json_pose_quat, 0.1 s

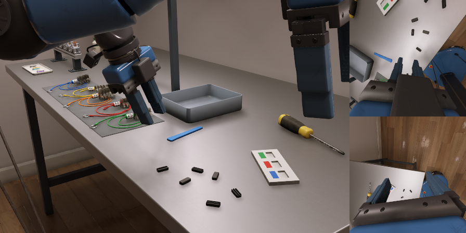R 640 -153 249, 17 3 -98, -57 -81 -12, 94. L 386 147 115, 31 16 -94, -55 -77 -32, 28. Camera 510 -566 368, -10 93 -34, 99 10 -4
{"right": {"position": [0.640, -0.153, 0.249], "rotation": [0.039, -0.948, 0.305, -0.078], "gripper": 0.094}, "left": {"position": [0.386, 0.147, 0.115], "rotation": [0.129, -0.933, 0.314, -0.122], "gripper": 0.028}}

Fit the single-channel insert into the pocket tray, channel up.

{"left": {"position": [0.385, 0.134, 0.107], "rotation": [0.115, -0.967, 0.181, -0.141]}}
